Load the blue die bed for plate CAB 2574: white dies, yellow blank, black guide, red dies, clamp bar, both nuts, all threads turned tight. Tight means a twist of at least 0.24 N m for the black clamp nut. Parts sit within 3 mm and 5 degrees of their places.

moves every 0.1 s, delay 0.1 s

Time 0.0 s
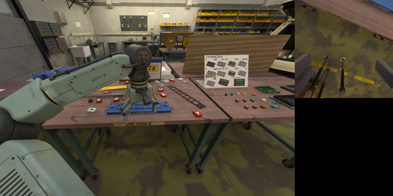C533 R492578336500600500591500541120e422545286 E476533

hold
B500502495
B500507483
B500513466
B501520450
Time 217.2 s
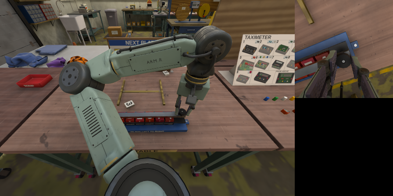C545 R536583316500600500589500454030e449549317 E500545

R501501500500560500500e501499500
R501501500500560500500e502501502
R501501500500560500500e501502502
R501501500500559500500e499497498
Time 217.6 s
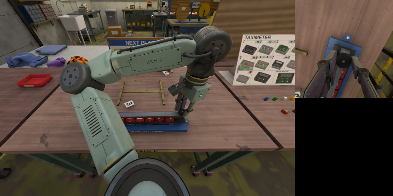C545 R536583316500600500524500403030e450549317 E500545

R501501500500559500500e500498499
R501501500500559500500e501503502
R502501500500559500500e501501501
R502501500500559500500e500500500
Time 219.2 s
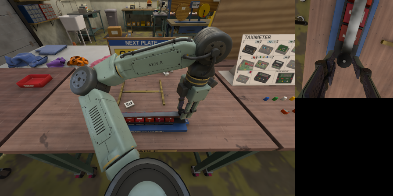C545 R536583316500600500476500597039e452554321 E500545

R500500500500496500500
R500500500500475500500e494485490
R500500500500453500500e489471480
R499500500500440500500e488462473
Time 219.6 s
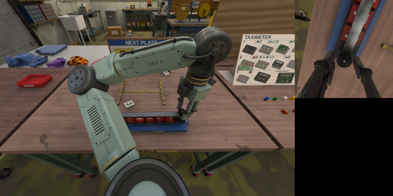C545 R536583316499600500455500589039e451552320 E500545

R500500500500438499500
R500500500501438499500e495481485
R500500500501438500500e499495496
R500500500500436500500e500500500
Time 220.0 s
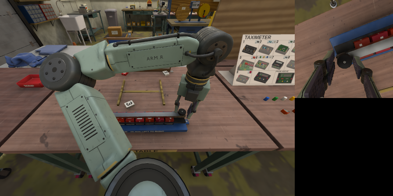C545 R536583316500600500403500523039e448540311 E500545

R500500500500438500500e500501501
R500500500500438500500e500501501
R500500500500437500500e500502501
R500500500500437500500e499500500
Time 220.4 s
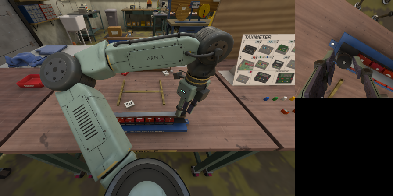C545 R536583316500600500420500440039e448540311 E500545

R500500500500438500500e499499499
R500500500501438500500e499498498
R500500500501438500500e499499499
R500500500500437500500e500502502
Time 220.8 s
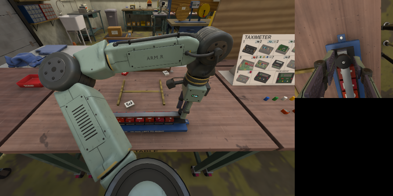C545 R536583316500600500495500400039e448539311 E500545

R500500500500437500500e500504503
R500500500500437500500e500504502
R500500500500437500500e500502501
R500500500500437500500e500501501
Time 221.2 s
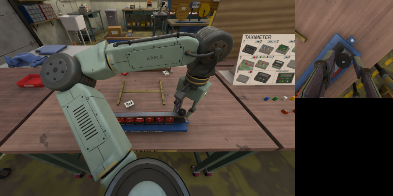C545 R536583316500600500574500433039e448540311 E500545

R500500500500437500500e500501501
R500500500500438500500e500500500
R500500500500437500500e499499499
R500500500501436500500e499498498
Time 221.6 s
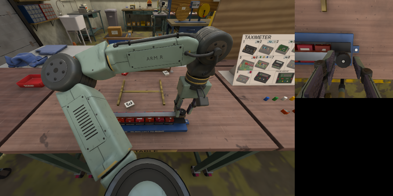C545 R536583316500600500599500514039e448540311 E500545

R500500500501437500500e499498498
R500500500500438500500e498488490
R500500500500441500485e498488490
R500500500500461500500
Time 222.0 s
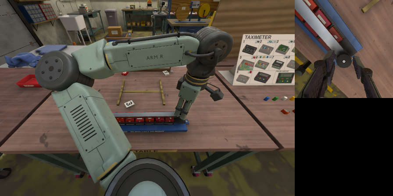C545 R536583316500600500552500585039e447538310 E500545

R500500500500484499500
hold
hold
R500500499500501501492
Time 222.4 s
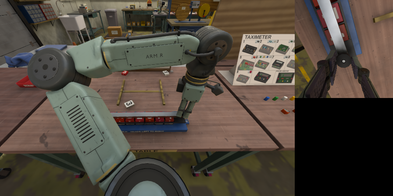C545 R536583316501600500530500595030e447536308 E500545

hold
hold
R500500499500525500500
R500500499500549500500
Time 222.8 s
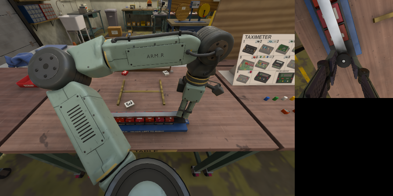C545 R536583316500600500532500595030e447536308 E500545

R500500499499563500500
R500500500499562500500e507527520
R500500500499564500500e503512509
R500500500500564500500e501501501
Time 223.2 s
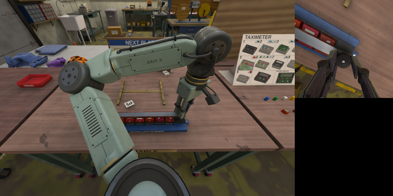C545 R536583316500600500592500540030e449548317 E500545

R501500500500564500504e501499500
R501500500500563500500e501500500
R501500500500562500500e501501501
R501500500500562500500e501499500
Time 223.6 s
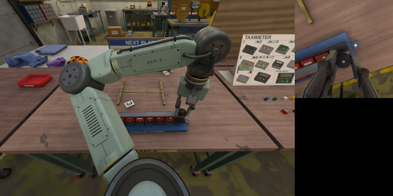C545 R536583316500600500589500454030e450548317 E500545

R501500500500563500500e500499500
R501500501500564500500e501501501
R501500501500562500500e501502502
R502500500500562500500e500500501
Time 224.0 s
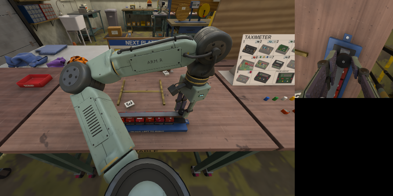C545 R536583316499600500521500402030e450549317 E500545

R502500500500562499500e500501501
R502500500500562499500e501502501
R502500500499563499500e500500500
R502500500500563500500e500498499
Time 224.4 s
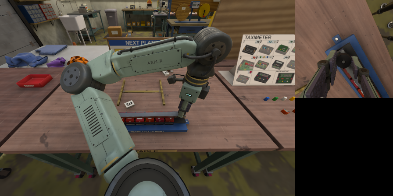C545 R536583316499600500439500421030e450549318 E500545

R502500500500563500500e500496498
R502500500500563500500e500498499
R502500500499562499500e501505503
R502500499499563500500e502506504
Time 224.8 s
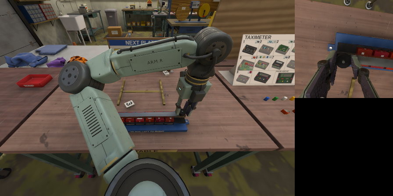C545 R536583316499600501400499497030e450548317 E500545

R502500499499562500500e501503502
R502500499499564500500e499498499
R502500499499562500500e502507505
R502500499499558499510e502508505
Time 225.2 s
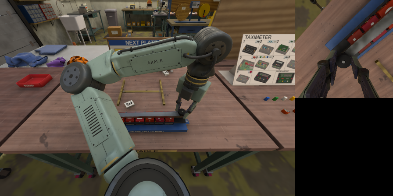C545 R536583316499600500433499574030e450549318 E500545

R502500499499539499509
R501500499500516500500
hold
R500500500500496500500e498495497
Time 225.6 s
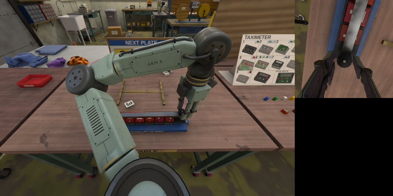C545 R536583316500600500473500596039e451552319 E500545

R500500500500476500500e494482488
R499500500500453500500
R500500500500440500500e491466475
R500499500500438499500e495477482
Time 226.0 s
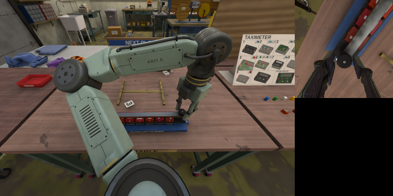C545 R536584316500600500435500576039e449546315 E500545

R500500500500438500500e498491493
R500500500500437500500e499501500
R500500500500437500500e500502501
R500499500501437500500e500501501
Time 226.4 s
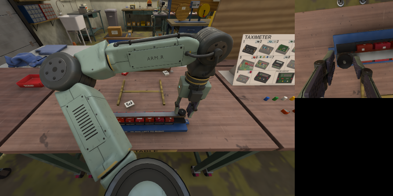C545 R536583316500600500400500499039e448539311 E500545

R500500500501437500500e500500500
R500500500500436500500e500499499
R500500500500437500500e499499499
R500500500500438500500e499499499
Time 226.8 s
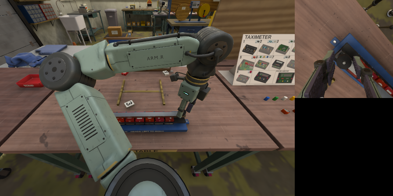C545 R536583316500600500438500422039e448539311 E500545

R500501500500437500500e500500500
R500500500500437500500e500501501
R500500500500437500500e500504503
R500500500500437500500e500505503
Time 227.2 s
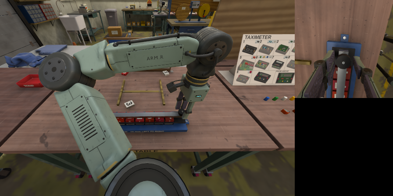C545 R536583316500600500520500402039e448539311 E500545

R500500500500437500500e500503502
R500499500500437500500e500501501
R500500500500438500500e500500500
R500501500500437500500e500499499
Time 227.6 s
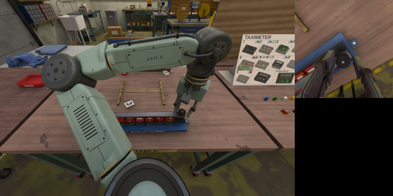C545 R536583316500600500589500454039e448541311 E500545

R500500500500438500500e500499499
R500500500500438500500e500499499
R500500500500438500500e500500500
R500500500500437500500e500497498
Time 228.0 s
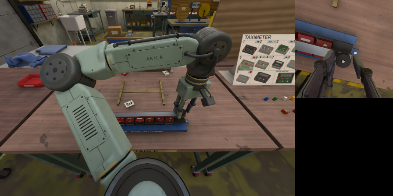C545 R536583316500600500592500538039e447540311 E500545

R500500500501437500500e499489492
R500500500501441500485
R500500500500462500500
hold
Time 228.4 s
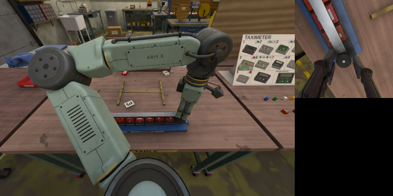C545 R536584316500600501534499594037e447536308 E500545

hold
R499500500500500500500
hold
R500500500500500500492
hold
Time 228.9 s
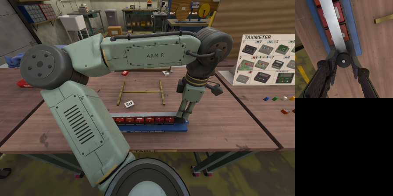C545 R536584316500600500527500596030e447533306 E500545

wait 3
R499500500500525500500
R500500500500549500500
R500500500499562500500
R501500499500562500500e509537527
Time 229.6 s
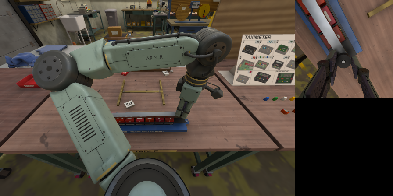C545 R536584316500600500557500582030e447540311 E500545

R501500500500563500504e507524517
R501500500500562500500e503507505
R501500500500562500500e500498499
R501500500500564500500e500496498
